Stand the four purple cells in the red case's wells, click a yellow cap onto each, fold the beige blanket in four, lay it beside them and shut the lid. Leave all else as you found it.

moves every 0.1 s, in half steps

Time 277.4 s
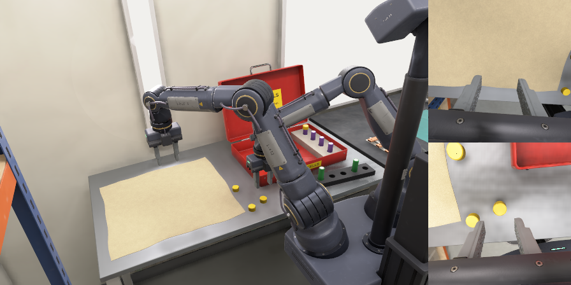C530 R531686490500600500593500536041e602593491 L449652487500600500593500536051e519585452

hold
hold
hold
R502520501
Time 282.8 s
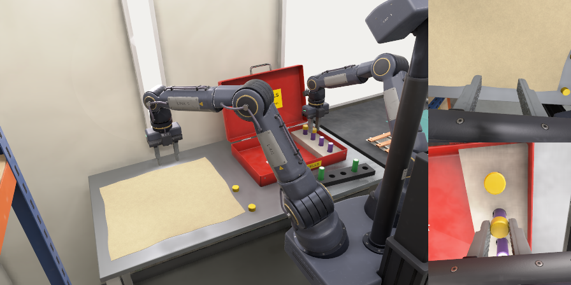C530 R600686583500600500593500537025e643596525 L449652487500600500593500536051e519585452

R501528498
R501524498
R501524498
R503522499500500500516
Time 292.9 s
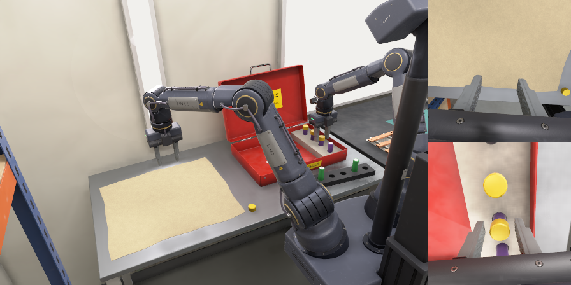C530 R605689569501600500593499536042e648590517 L449652487500600500593500536051e519586453

hold
hold
hold
hold
hold
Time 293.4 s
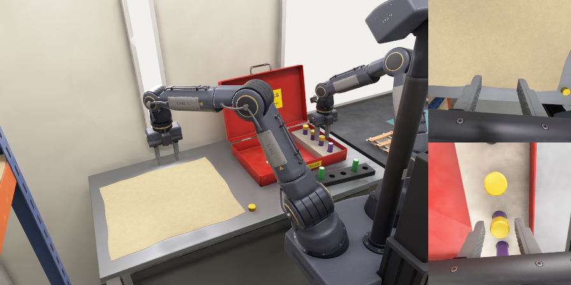C530 R605688569500600500593499537042e648590516 L449652487500600500593500536051e519585452

R498470495
R488442487
R465438463
R445454438
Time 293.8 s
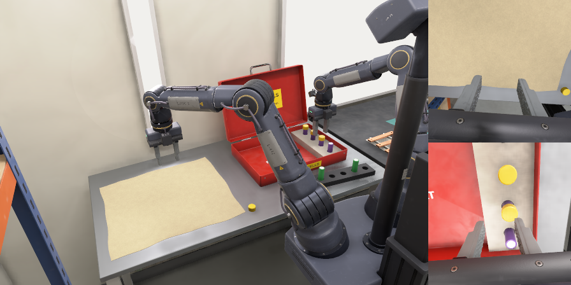C530 R601678564500600500593500536042e649587512 L449652487500600500593500536051e519585452

R429476423
R423490418
R423500418
R424502419
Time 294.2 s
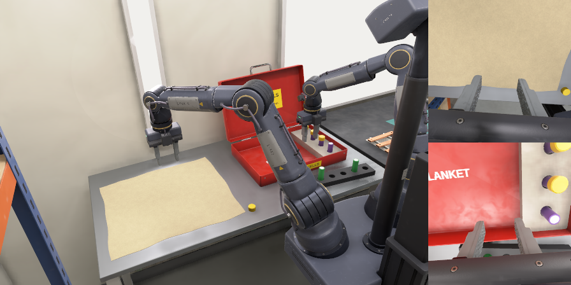C530 R585676548501600501593499536042e644584507 L449652487500600500593500536051e519585452

R421502415
R421500415499500502500
R423500416
R423500416
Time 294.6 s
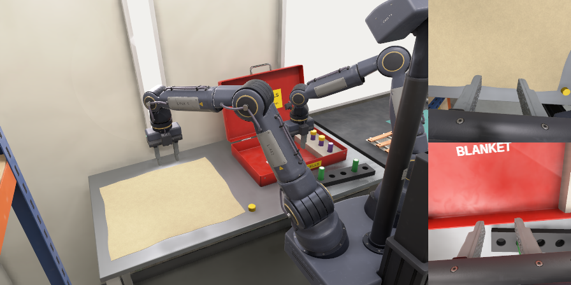C530 R568677530500600500593500536042e635584504 L449652487500600500593500536051e519585452

R424502419
R424500419
R423500418
R424500419
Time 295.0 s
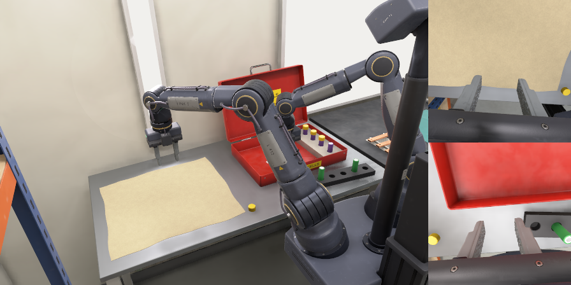C530 R551677513500600500593500536042e623585500 L449652487500600500593500536051e519585452

R421502415
R423500416
R425500417
R423502416e434528472
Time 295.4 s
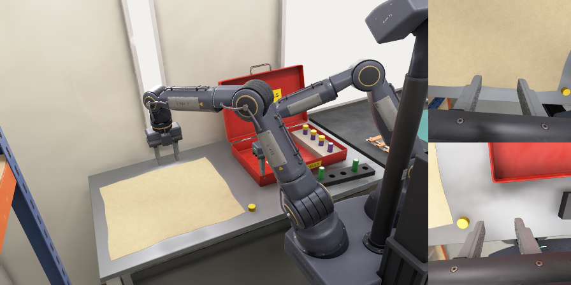C530 R535677496500600500593500537042e609589493 L449652487500600500593500536051e519585452

R424512421
R427522422
R443534437
R462540455
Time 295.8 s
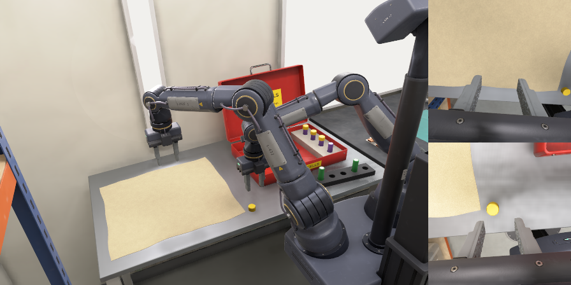C530 R521683482501600500593499536042e595596487 L449652487500600500593500536051e519585452

R481528477
hold
hold
hold
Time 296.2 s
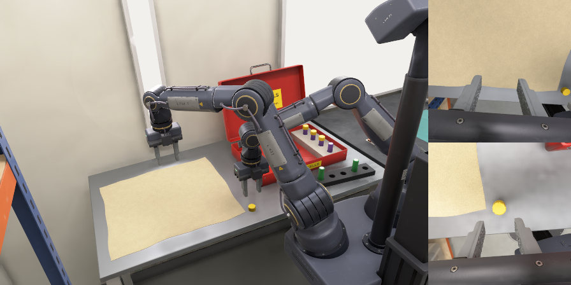C530 R519685480500600500593500537042e592599485 L449652487500600500593500536051e520585452

hold
hold
hold
R502496501
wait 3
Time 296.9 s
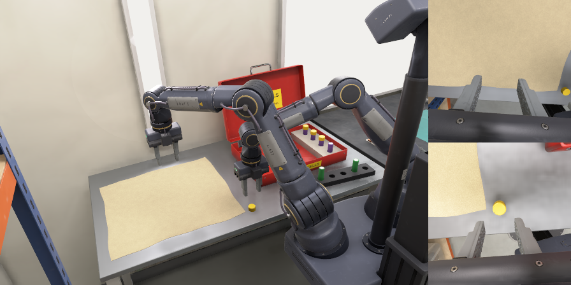C530 R519685480500600500593500537042e592598485 L449652487500600500593500536051e519585452

R503520499
R502544501
R503568503
R501578503
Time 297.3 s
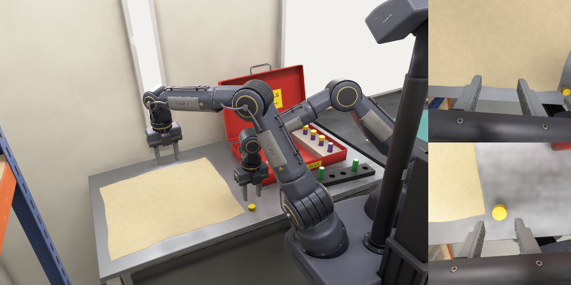C530 R519693480500600500593500537042e590601486 L449652487500600500593500536051e519585452

R502568501
R503542499499498502460
R503522499499498502460
R503506499500500500460
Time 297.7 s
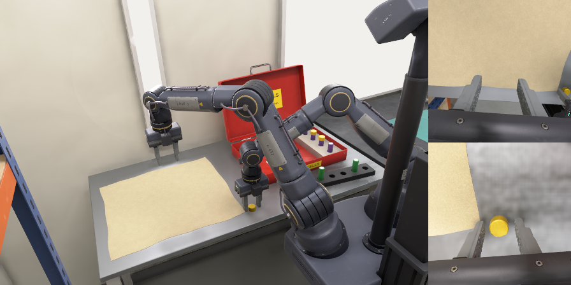C530 R519704481500600500593500537042e587605486 L449652487500600500593500536051e519585452

R503500499
hold
hold
hold
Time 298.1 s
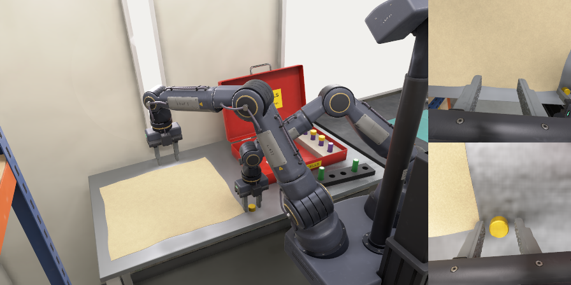C530 R519704481500600500593500537037e586605486 L449652487500600500593500536051e519585452

hold
R501498498499500502470
hold
hold
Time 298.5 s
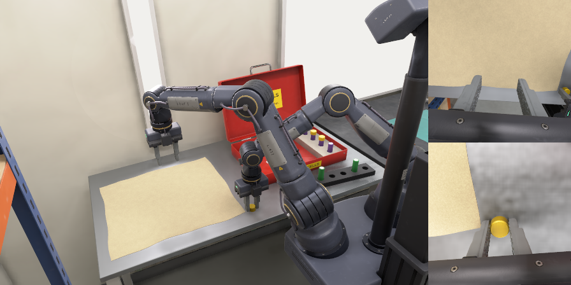C530 R519704480499600499593501537026e586605486 L449652487500600500593500536051e519585452

R503470499
R503436499
R503406499
R506398500
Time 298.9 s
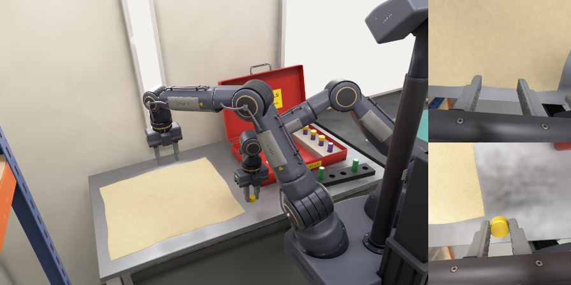C530 R519690480499600499593501537026e590601486 L449652487500600500593500536051e519585452

R517392511
R534402524501500498500
R558434544
R577466560
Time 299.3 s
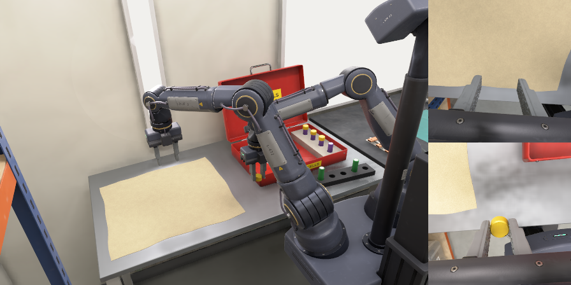C530 R527673487500600500593501537026e601592488 L449652487500600500593500536051e519585452

R589488569
R591496570
R591500570
R589500569
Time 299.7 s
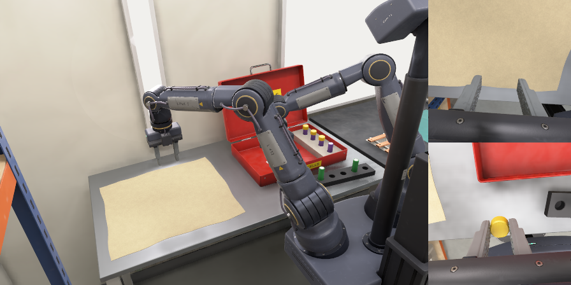C530 R546673502499600500593501537026e617585494 L449652487500600500593500536051e519585452

R589500569e571484528
R591498570e571486526
R591498570
R589500569
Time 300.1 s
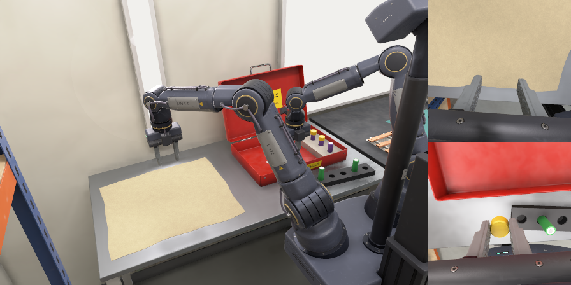C530 R564673517500600500593501537026e632582499 L449652487500600500593500536051e519585452

R591500570
R589500569
R591500570
R591500570
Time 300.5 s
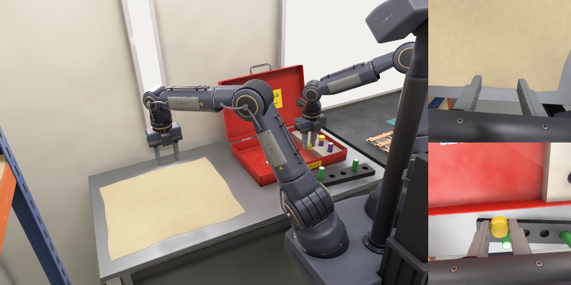C530 R583673532499600500593501537026e645581500 L449652487500600500593500536051e519585452

R589498569
R591498570
R589500569
R588500567
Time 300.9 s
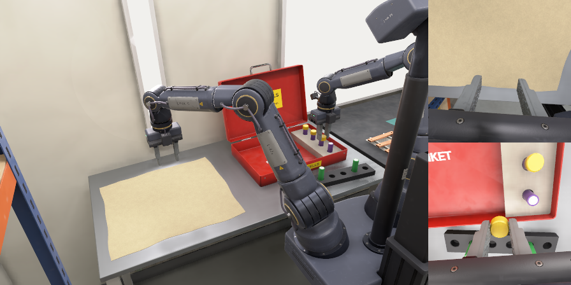C530 R601673547500600499593501537026e654581501 L449652487500600500593500536051e519585452

R578500559503500499500
R561500548
R535498527
R512498507
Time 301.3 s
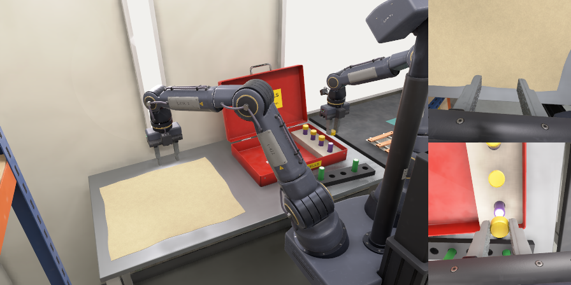C530 R611673555500600500593500537026e658582501 L449652487500600500593500536051e519585452

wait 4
R501500498
hold
R501500498
hold
hold
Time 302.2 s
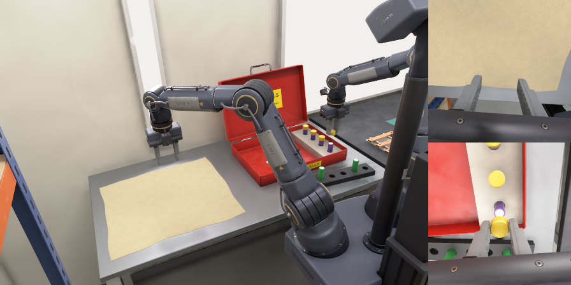C530 R611673555500600501593500537026e658582501 L449652487500600500593500536051e519585452

R501520496
R501540496497502501500
R503550497
R503548499
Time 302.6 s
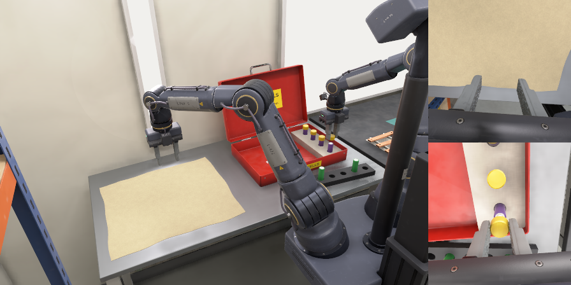C530 R611680555500600499593500536026e656583504 L449652487500600500593500536051e519585452

R501536498
R501528498
R501522498
R503520499
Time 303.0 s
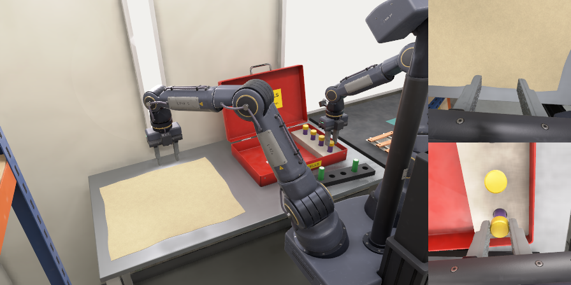C530 R611687555500600499593500536026e655584507 L449652487500600500593500536051e519585452

R501520498
R503526497
R503526497500500500500
R501516496500500500516
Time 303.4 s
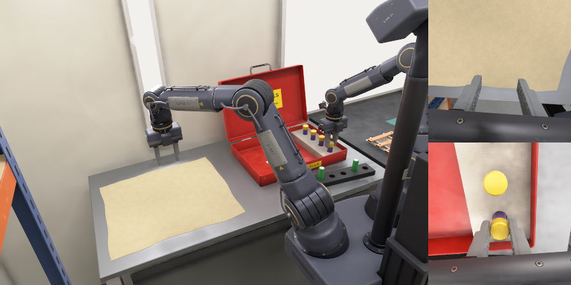C530 R611689555500600500593500536026e654584508 L449652487500600500593500536051e519585452

R501500496
R501488496
R501486496
hold
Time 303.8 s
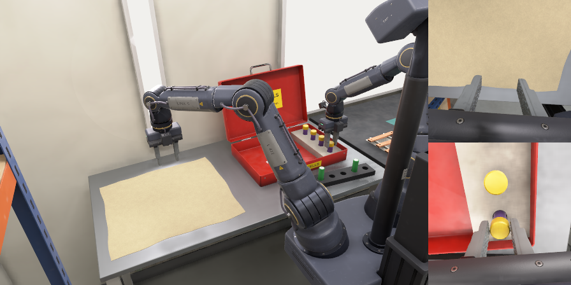C530 R611688554500600500593500536037e654584507 L449652487500600500593500536051e519585452

hold
hold
hold
hold
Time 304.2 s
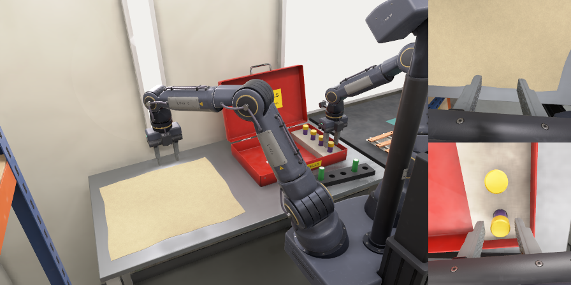C530 R611688554500600500593500536042e654584507 L449652487500600500593500536051e519585452

R502472501500500500518 L513510516500502500509
R500446500500498500500 L524522531500504500500
R494442498500484500500 L525524534500516500500
R490454498500470500500 L519518527500530500500
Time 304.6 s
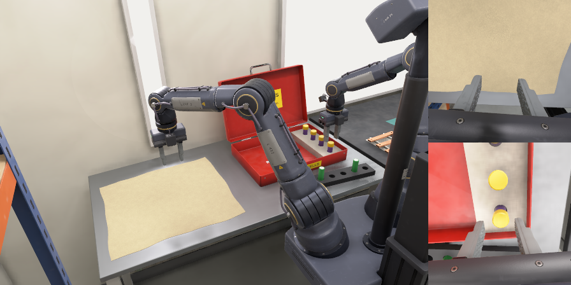C530 R610680554500600500591500540042e656583504 L453655492500600500595500531051e520585454

R483464500500464500500 L516516524500536500500
R474470501500464500500 L517516522502536501500
R466478499500464500500 L517516522502538501500
R463486501500464500500 L517516522500536500500
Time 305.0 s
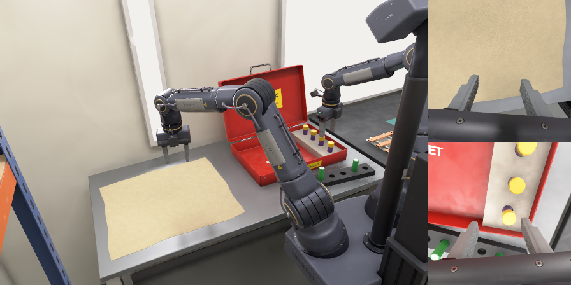C530 R605673555500600500578500563060e656583504 L456659497500600500600500505060e520585454

R461494500500462500500 L517516522500536500500
R460498499500462500500 L517516522500536500500
R460500499500464500500 L517516522500536500500
R459504501500464500500 L516516524500538500500
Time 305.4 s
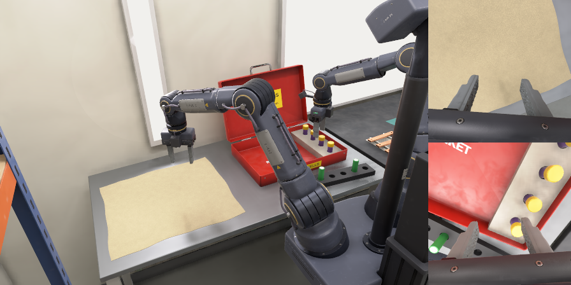C530 R596673555500600500558500581060e651584508 L459663502500600500598500479060e520586456

R461504502500464500500 L516516524500538500500
R461504500499464502500 L517516522502536501500
R460504499499462502500 L519516523502536501500e503504514
R459504501502462501500 L519514523500536500500
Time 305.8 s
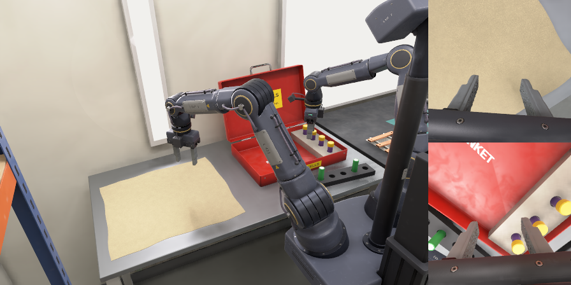C530 R588674555500600499534501594060e647587512 L462667507500600500588500453060e520587457

R461504502502464501500 L516516524499536502500
R460502499500464500500 L517516522500536500500
R460502499500464500500 L517516522500536500500
R460504499500462500500 L517516522500538500500
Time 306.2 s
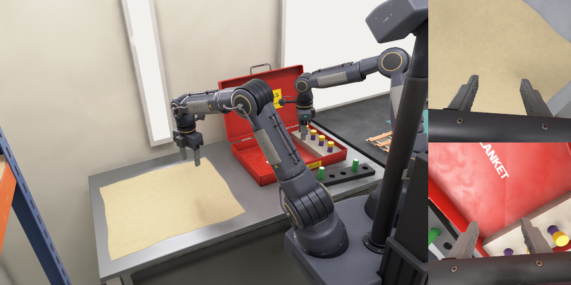C530 R579675556500600500508500600060e641590516 L465670512500600500573500432060e519588460

R461504500502462501500 L517516522500536500500
R459504501501462503500 L519516523502536501500
R459502501499464502500 L517514522502536501500
R461504500500466500500 L517514522500536500500
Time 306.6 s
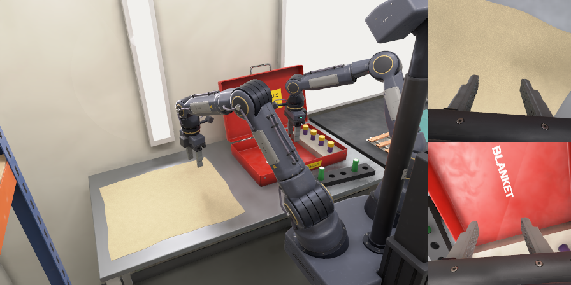C530 R570676556500600500481500598060e636593520 L469674517500600500552500415060e519589462

R468502500500470500500 L514512520500532500500
R475502499500476500500 L511510515500524500500
R486500499502486501500 L508504507500514500500
hold
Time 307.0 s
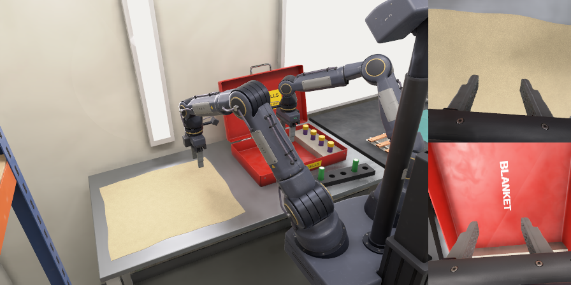C530 R564676556500600500464500593060e631596522 L471676520500600500536500407060e518590464

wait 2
L503498499
hold
R504498500
hold
